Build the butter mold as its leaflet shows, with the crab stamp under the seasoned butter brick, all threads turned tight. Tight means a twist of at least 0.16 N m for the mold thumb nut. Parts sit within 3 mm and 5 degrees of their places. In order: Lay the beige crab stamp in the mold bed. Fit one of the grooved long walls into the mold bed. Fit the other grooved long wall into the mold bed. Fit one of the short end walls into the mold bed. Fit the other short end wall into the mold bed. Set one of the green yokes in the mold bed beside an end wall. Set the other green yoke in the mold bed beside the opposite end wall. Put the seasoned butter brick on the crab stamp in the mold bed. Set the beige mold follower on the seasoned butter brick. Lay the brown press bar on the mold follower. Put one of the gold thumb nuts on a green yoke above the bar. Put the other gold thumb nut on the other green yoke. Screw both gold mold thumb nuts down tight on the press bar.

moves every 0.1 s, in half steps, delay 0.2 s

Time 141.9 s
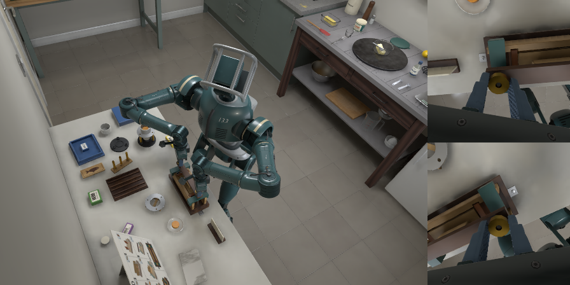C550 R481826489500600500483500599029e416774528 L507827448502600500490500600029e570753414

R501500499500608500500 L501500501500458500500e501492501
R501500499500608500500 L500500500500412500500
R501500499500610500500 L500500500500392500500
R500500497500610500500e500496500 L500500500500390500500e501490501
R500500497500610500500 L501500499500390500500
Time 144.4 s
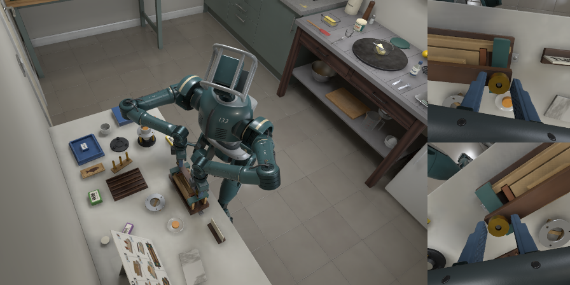C550 R481826489500600500518500402037e417776528 L507828448501600501539500408037e568743417

R500500500500394500500 L500502500500394500500
R500500500500390500500 L500500500500390500500e497480508
R500500500500388500500 L501500501500388500500
R500500500500388500500 L499500501500388500500
R500500500500390500500 L500500500500390500500e491480511
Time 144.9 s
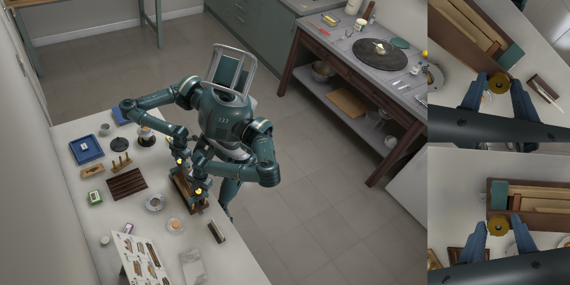C550 R481826489500600500580500440037e417776528 L507828448502600501591499459037e567740419

R500500500500388500500 L500500500500388500500
R500500500500388500500 L500498500500388500500
R500500500500388500500 L500500500500396500481e491478514
R499500499500388500500 L500500500500434500500
R500500500500388500500 L500500500
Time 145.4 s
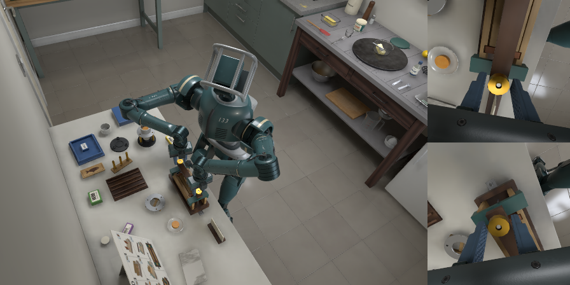C550 R481826489500600500593500538037e417775527 L507828448501600501582499557037e566734422

R500500500500390500500e500494500
R500500500500390500500 L500500500500508500500
R500500500501388499500 L500500500500546500500
R500500500501388499500 L500500500501588499500
R500500500500390500500 L500500500501606499500
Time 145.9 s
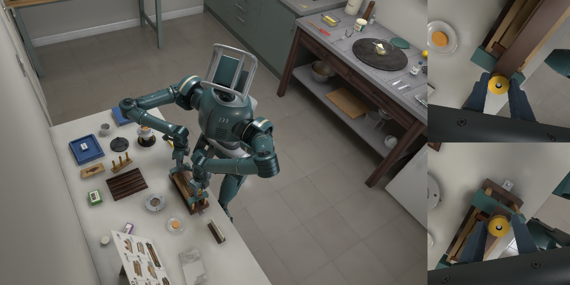C550 R481826489499600500515500599037e417775527 L507828448501600500563499577029e565732423

R500498500500390500500 L500500500500610500500e505518490
R500500500500388500500 L500500500500612500500
R500500500500388500500 L500500500500612500500
R500500500500388500500 L500500500500612500500
R500500500500388500500 L500500500500612500500e505516493
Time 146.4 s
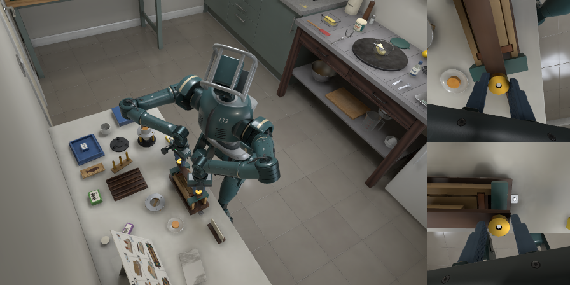C550 R481826489500600500423500563037e417775527 L507828448502600501600498496029e567738420

R500500500500388500500 L500500500500612500500
R500500500500388500500e501494499 L500500500500610500500
R499500499500390500500 L500500500500610500500
R500500500500398500481 L500500500500612500500e503512494
R499500501500434500500 L500500500501612499500
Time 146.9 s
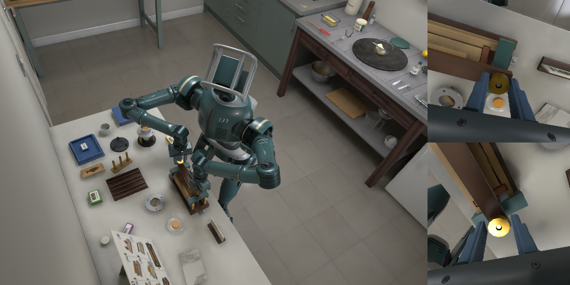C550 R481826489500600499406500465037e416774527 L507828448502600500547500412029e568743418

L500500500501610499500
L500500500500612500500e504510496
R499500499501508501500 L500500500501612501500
R499500499501546501500 L500500500501612499500
R499500499500588500500 L500500500501612499500e502510496
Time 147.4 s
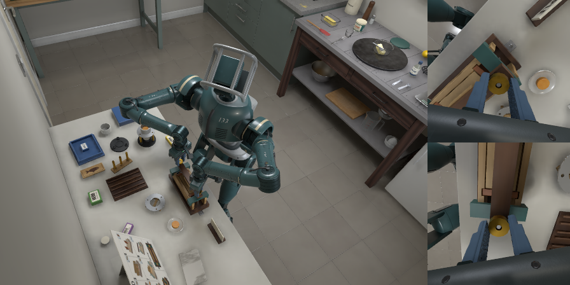C550 R481826489500600499434500425029e416774528 L507828448502600500448501414029e569746416

R500500500500608500500 L500500500501612499500
R500500500500612500500 L500500500500610500500
R500500500500612500500 L500500500500610500500e503510497
R500500500500612500500e499496501 L500500500501612499500
R500500500500612500500 L500500500501614499500
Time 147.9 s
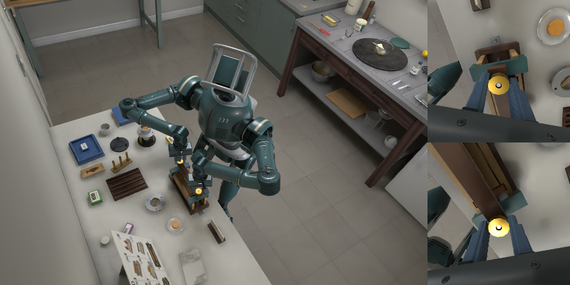C550 R481826489500600500401500489029e417775527 L507828448502600500400502501029e570750415

R500500500500610500500 L500500500500610500500
R500500500500612500500 L500500500500612500500e503506497
R500500500500612500500 L500500500500612500500
R500500500500614500500 L500500500500612500500
R500500500500612500500 L500500500501604499510e499506499
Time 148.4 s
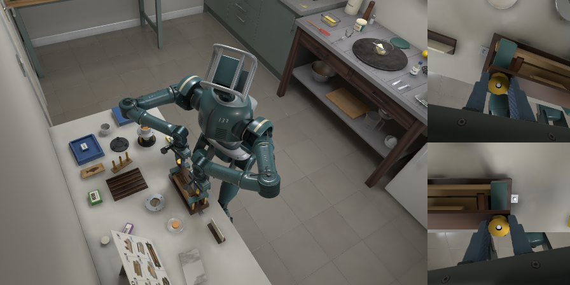C550 R481826489500600500439500579029e416775528 L507828448502600500449500586029e570752414

R501500499500612500500 L500500500501566499508
R501500499500612500500 L500500500500516500500
R501500499500612500500e503498497 L501502499500458500500
R501500499500610500500 L501500499500414500500
R501500499500610500500 L500500500500394500500
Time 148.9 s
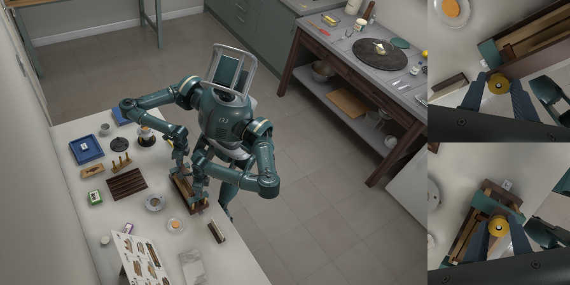C550 R481826489500600500538500592029e416775528 L507828448502600500516499599037e570753414

R500500497500606500500 L500502500500394500500e498492504
R500500497500566500500e503496497 L500500500500434500500
R500500497500524500500 L500498500500476500500
hold
hold
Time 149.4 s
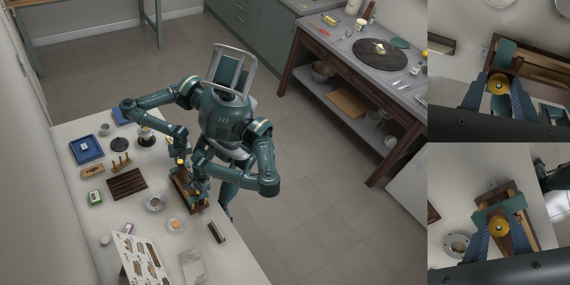C550 R481826489500600500596500528029e416776528 L507828448502600501441501581037e570751414

R500500497500546500500 L500500500500456500500
R500500497500592500500 L500500500500410500500
R500500497500608500500 L500500500500390500500e500488503
R500500497499612501500 L500500500500388500500
R499500499499612501500 L500500500497388500500
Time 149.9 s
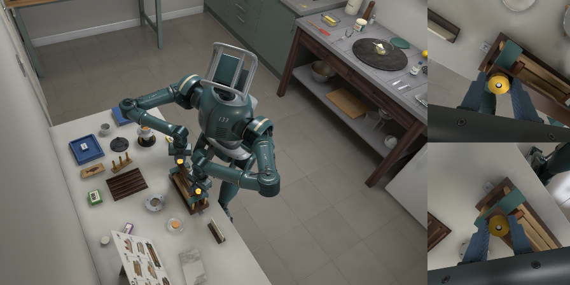C550 R481826489500600500600500494029e417776528 L507828448502600501417501556037e570751414

R499500499500612500500 L500500500499388499500e497490503
R499500499500612500500 L499500499500390500500
R499500499500612500500e500496500 L499500499500388500500
R499500499500610500500 L500500500500388500500
R499500499500604500510 L500500500500390500500e497484506
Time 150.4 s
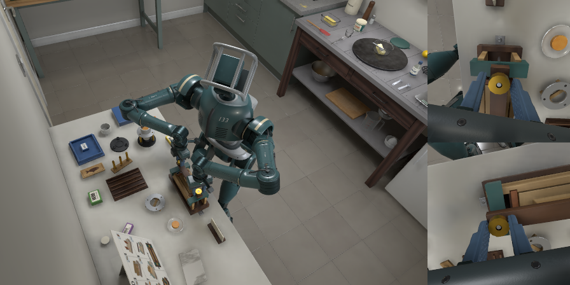C550 R481826489500600500545500411029e417777528 L507828448502600501410502457037e569748415

R499500499500566500508 L500500500500390500500
R500500500500518500500 L500500500499388499500
R500502500500458500500 L500500500499388499500
R500500500500412500500 L500500500499388501500e495484507
R500500500500392500500 L500500500499388501500
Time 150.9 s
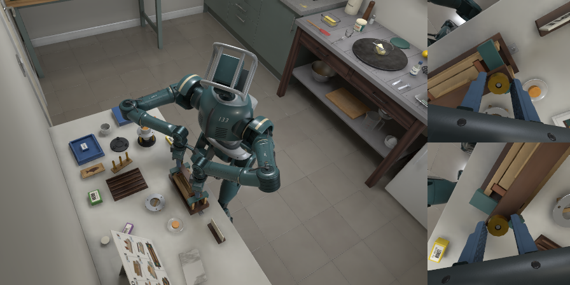C550 R481826489500600499479500402037e417777528 L507828448502600501490501400037e568745416

R500500500500388500500 L500498500500388500500
R500500500500388500500 L500500500500388500500e493488507
R500500500500388500500 L500500500500388500500
R500500500500390500500 L500500500500390500500e494482508
R500500500500388500500 L500500500500388500500
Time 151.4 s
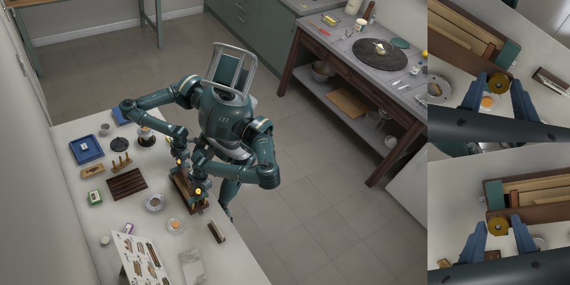C550 R481826489500600500566500425037e417776528 L507828448502600501581499441037e568741418

R500500500500388500500 L500498500500388500500
R500500500500388500500 L500500500500388500500e492482510
R500500500500390500500 L499500501500390500500
R500500500499388499500 L500500500500396500481
R500500500499386499500 L500500500500434500500
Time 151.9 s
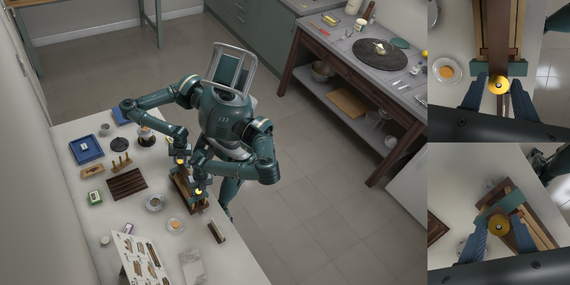C550 R481827489500600500598500518037e417776527 L507828448501600501592499539037e566737420

R500500500500388500500 L500500500501474499500
R500500500500388500500
R500500500500388500500e500492500 L500500500500508500500
R500500500500388500500 L500500500500548500500
R500500500500388500500 L500500500500588500500
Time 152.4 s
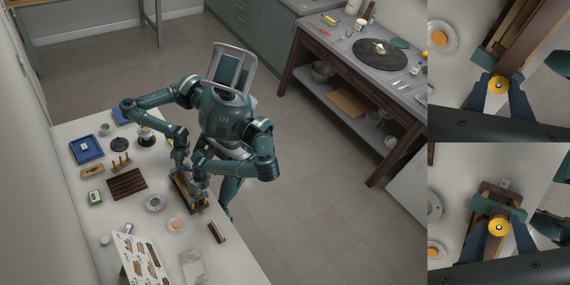C550 R481827489500600500535500594037e417775528 L507828448502600501561498579029e565735421

R500500500500388500500 L500500500500608500500
R499500501500390500500 L500500500500610500500e507516496
R499500501500388500500 L500500500500612500500
R500500500500388500500 L500500500500612500500
R501498499500390500500 L500500500500612500500
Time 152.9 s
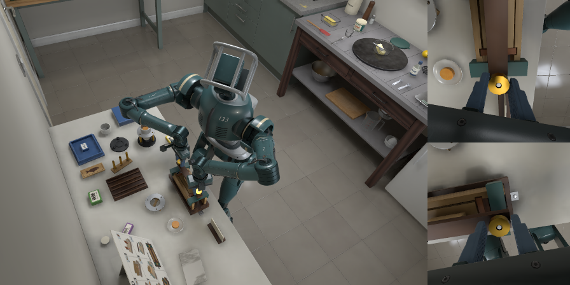C550 R481827489500600500437500578037e416774528 L507828448502600501599498517029e566738419

R500500500500388500500e501490499 L500500500500612500500e503512494
R500500500500388500500 L500500500500610500500
R500500500500386500500 L500500500500612500500
R500500500500388500500 L500500500500612500500e503512494
R500500500500396500481 L500500500500612500500
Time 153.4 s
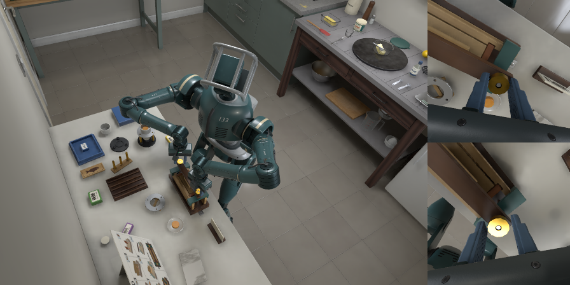C550 R481826489500600499401500486037e416773528 L507828448502600500564499424029e568742417

R500500500500436500500 L500500500501612499500
R500502500501478501500 L500500500501612499500e503510497
L500500500500612500500
R499500499500508500500 L500500500501610501500
R499500499500546500500 L500500500501612499500e502508496
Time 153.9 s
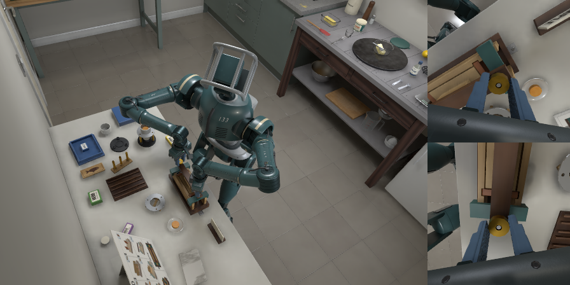C550 R481826489500600500434500425029e416773528 L507828448502600500466501406029e568746416

R499500499500588500500 L500500500501612499500
R500500500500608500500 L500500500500612500500
R500500500500604500500 L500500500500604500500e501508499
R500500500500566500500 L500500500501566499500
hold
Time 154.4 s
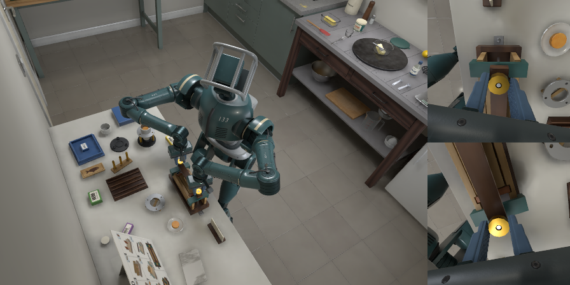C550 R481826489500600500405500469029e416773528 L507828448501600500402501480029e569749415

hold
R500500500500500500500 L500500500500500500500
R500500500500508500500 L500500500500508500500
R500500500500546500500 L500500500500546500500
R500500500500588500500 L500500500500586500500e503504497
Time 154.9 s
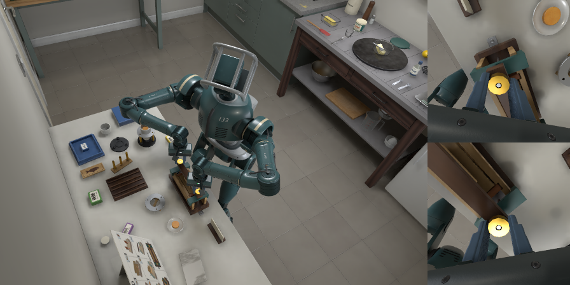C550 R481826489500600500400500498029e416773528 L507828448502600501400502509029e570749415

R500502500500608500500 L500500500500608500500
R500502500500610500500e499494501 L500502500500610500500
R500500500500610500500 L500500500501612499500
R500500500500610500500 L500500500501612499500e503504497
R500500500500612500500 L500500500500612500500
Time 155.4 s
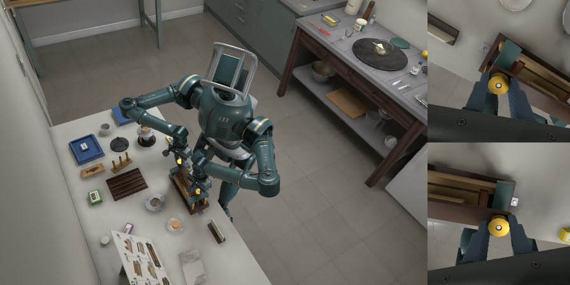C550 R481827489500600500425500566029e416773528 L507828448502600500433501574029e570751414

R500500500500612500500 L500500500500604500510
R500500500500614500500 L500500500501566501508
R501500499500612500500 L500500500501516501500
R501500499501612501500 L500500500500458500500e499492501
R501500499500610500500 L500500500499412499500
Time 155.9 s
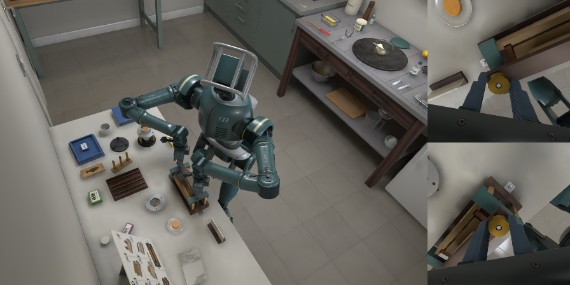C550 R481827489500600499518500598029e416774528 L507828448502600501516499599037e570753414

R501502499500610500500 L501500499500392500500
R500502497500612500500 L501502499500390500500e500490503
R500502497500614500500 L500502500500388500500
R500502497500612500500 L499500501500388500500
R500500497499612501500e500500500 L500500500500388500500e500490503
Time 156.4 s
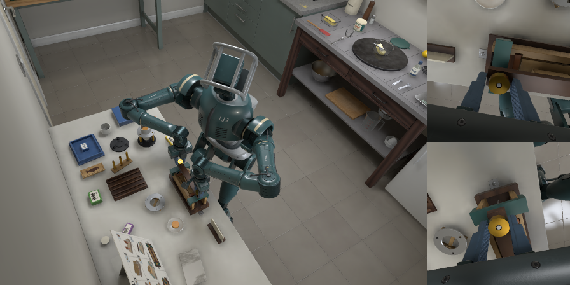C550 R481827489500600500594500535029e417776528 L507828448502600501447500585037e570751414

R500500497499612501500 L500500500500388500500
R499500499499612501500 L500500500499388499500
R499500499500612500500 L500500500500388500500e496490504
R499500499500612500500 L500500500500388500500
R499500499499612501500 L500500500500390500500
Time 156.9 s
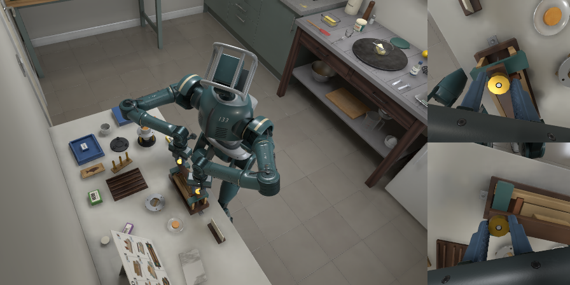C550 R481827489500600500578500437029e417777528 L507828448502600501400502497037e569749415

R499500499500614500500e500498500 L500500497500388500500e498488504
R499500499500604500510 L499500499500390500500
R499500499500566500508 L499498501499388499500
R500502500500516500500 L500500500499388499500e496488504
R500500500500458500500 L500500500500388500500
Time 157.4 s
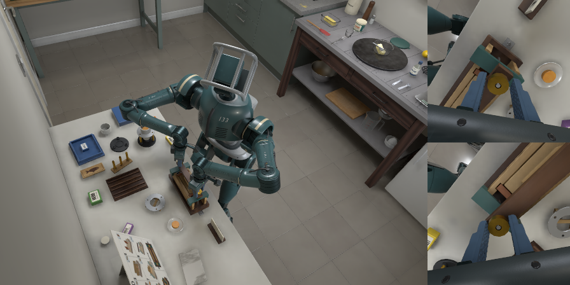C550 R481827489500600500487500401035e417777528 L507828448501600501451502413037e569746416

R501500501500412500500 L500500500500388500500e497486506
R500500500500392500500 L500500500500388500500
R500500500500388500500 L500500500499390501500
R500500500500388500500 L501500501499390499500e493484507
R500500500500390500500 L500500500500390500500
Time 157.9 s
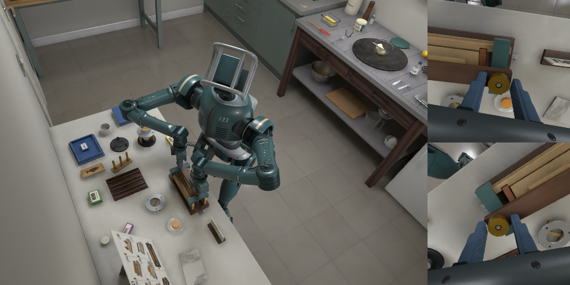C550 R481827489500600500530500405037e417777528 L507828448502600501550500414037e568743417

R500500500500390500500 L499500499500388500500
R500500500500390500500 L500500500500388500500e494484508
R500500500500388500500 L500500500500388500500
R500500500500388500500 L500498500500390500500
R500500500500388500500 L500500500500390500500e491480511
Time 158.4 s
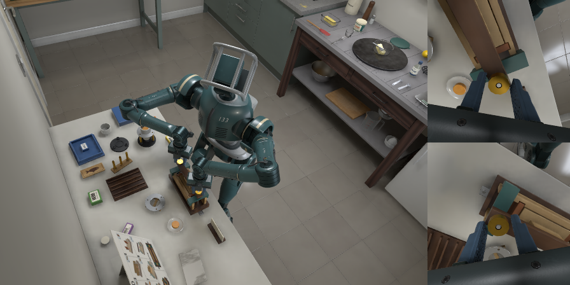C550 R481827489500600500597500477037e417776528 L507828448502600501600499499037e567739418

R500500500500388500500 L500500500499396499481
R500500500499388499500 L499500501500434500500
R500500500499390499500e500492503 L500500500500476500500
R500500500500390500500
R500502500500390500500 L500500500500508500500
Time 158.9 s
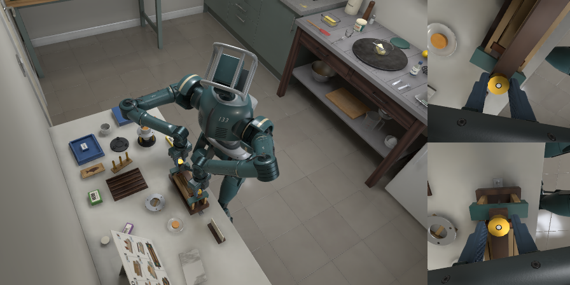C550 R481827489500600500569500572037e417776528 L507828448502600500563499578030e565735421

R500502500500388500500 L500500500500546500500
R499498499500386500500 L500500500500588500500
R500498500500388500500 L500500500500608500500
R500500500500390500500 L500500500500610500500
R500500500500388500500 L500500500500612500500
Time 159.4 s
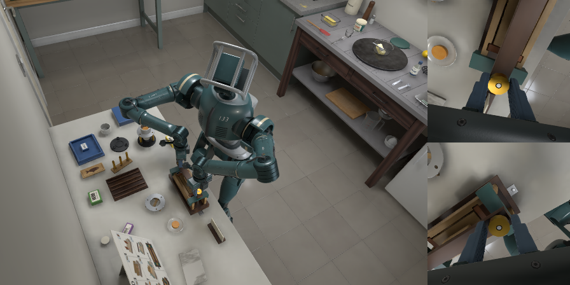C550 R481827489500600500473500596037e416774528 L507828448502600500584498554029e565736420

R500500500500396500500 L500500500500604500500
R500500500500434500500 L500500500501566499500
L500500500500524500500
L500500500500504500500
R500500500500500500500
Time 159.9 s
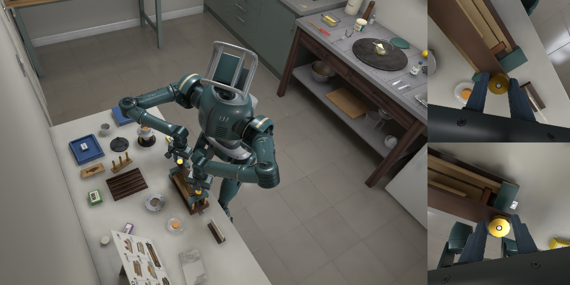C550 R481827489500600499408500539037e416773528 L507828448502600501595499468029e567741417

hold
R500500500500492500500 L500500500500508500500
R500500500500454500500 L500500500500546500500
R500500500500414500500 L500500500500586500500
R500500500500394500500 L500500500500606500500
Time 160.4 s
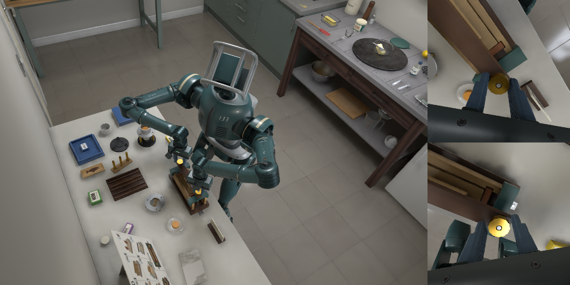C550 R481827489500600499407500536037e416773528 L507828448502600501593499465029e567741417

R499500501500388500500 L500500500500612500500e500512497
R499500501500386500500 L500500500500612500500
R500500500500396500481 L500500500500610500500e503508497
R500500500500436500500 L500500500500612500500
R500500500500478500500 L500500500501612499500
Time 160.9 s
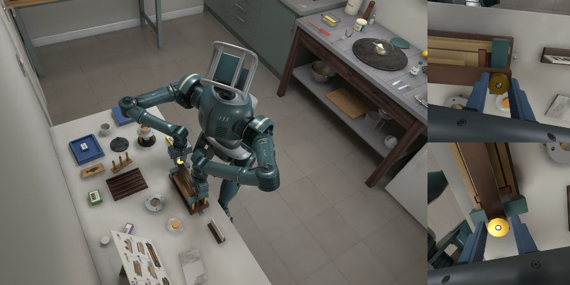C550 R481827489500600500415500447037e416773528 L507828448502600500528500404029e568744416

L500500500501612499500e500508497
R499500499500508503500 L500500500500612500500
R499500499500546503500 L500500500501612501500
R499500499500588500500 L500500500503610500500e501510499
R499500499500608500500 L500500500501610499500
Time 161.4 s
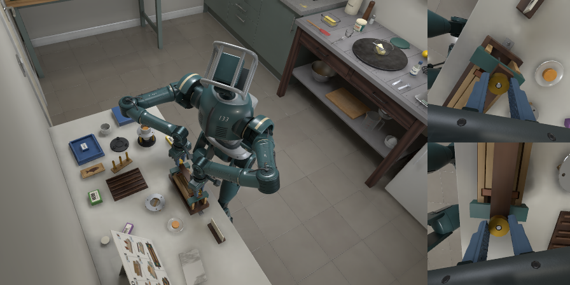C550 R481827489500600500432500426029e416772528 L507828448502600500431501427029e568747415

R500500500500612500500 L500500500500612500500
R500500500499612501500 L500500500500612500500e497506500
R500500500499614501500 L500500500500614500500
R500500500500612500500e499498501 L500500500500612500500
R500500500500610500500 L500500500500610500500
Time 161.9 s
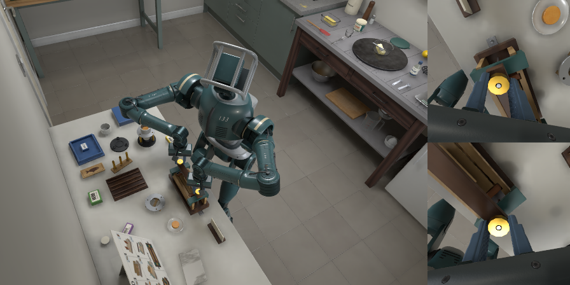C550 R481827489500600500400500510029e417774528 L507828448502600501402501521029e569749414

R500500500500612500500 L500500500500612500500e501504499
R500500500500612500500 L500500500500612500500
R500500500500612500500 L500500500500612500500
R500500500500612500500 L500500500500606500510e501504499
R500500500500612500500 L500500500500566500508
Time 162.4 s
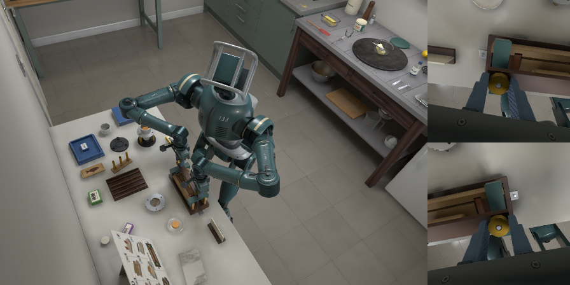C550 R481827489500600500457500590029e417774528 L507828448502600501468500595029e569751414

R500500500500614500500 L500500500500518500500
R500500500500612500500 L500502500500458500500
R501500499500612500500 L500500500500412500500
R501500499500610500500e501500499 L500500500500392500500e497490503
R500500497500612500500 L500500500500388500500
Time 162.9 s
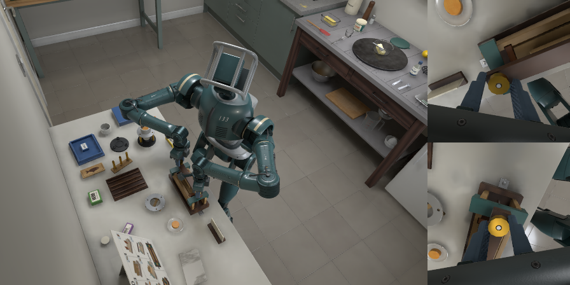C550 R481827489500600500557500582029e417777528 L507828448501600500504500600037e570752414

R499500499500612500500 L500500500500388500500
R499500499500612500500 L501500499500388500500e501492501
R499500499500612500500 L500500500500388500500
R500500497500612500500 L500500500500390500500
R500500497500612500500 L500500500500388500500e496490504
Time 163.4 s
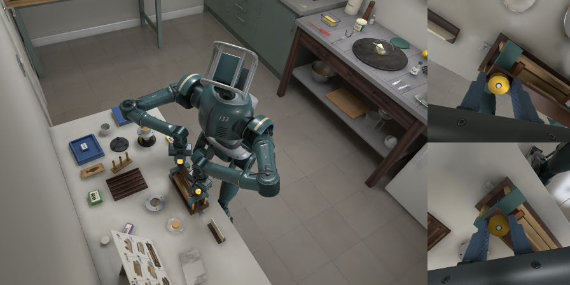C550 R481827489500600500600500494029e417778528 L507828448502600501417501556037e569750414

R499500499500612500500 L500500500500388500500
R499500499500612500500 L500500500500390500500
R499500499500612500500 L500500500500388500500e496490504
R499500499500612500500e500500500 L499500499500388500500
R499500499500604500510 L500500500500388500500
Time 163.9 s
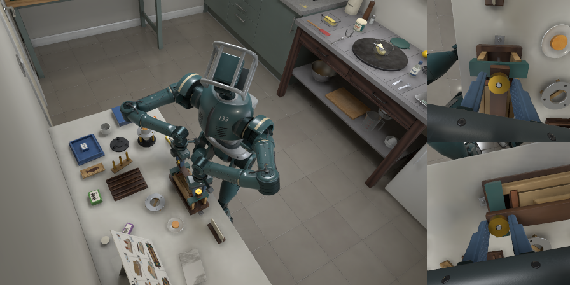C550 R481827489500600500546500411029e417780528 L507828448502600501409502458037e569748415

R499500499501566501508 L500500500500388500500
R500500500500518500500 L500500500499388499500e497486503
R501500501500458500500 L500500500499390499500
R500500500500412500500 L500500500500388500500
R500500500500392500500 L500500500500390500500e498488504
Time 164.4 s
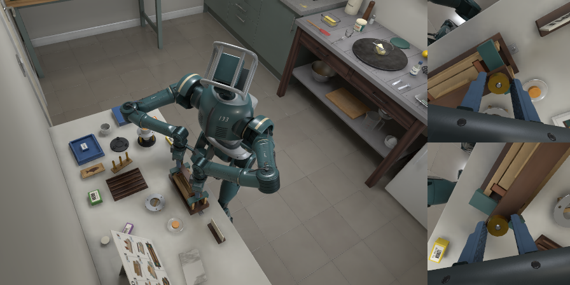C550 R481827489500600500479500402037e417781528 L507828448502600501490501400037e568745416

R500500500500388500500 L500500500500390500500
R500500500500388500500 L499500501499390499500
R500500500500388500500 L500500500500388500500e493488507
R500500500500390500500 L500500500499388501500
R500500500500396500500 L500500500500396500500
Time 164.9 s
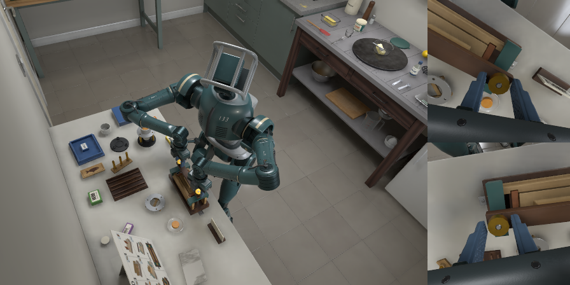C550 R481827489500600500566500425037e417779528 L507828448502600501581499441037e567743417

R500500500500434500500 L500500500500436500500
L499500499500474500500
R500500500500496500500 L500500500
hold
hold
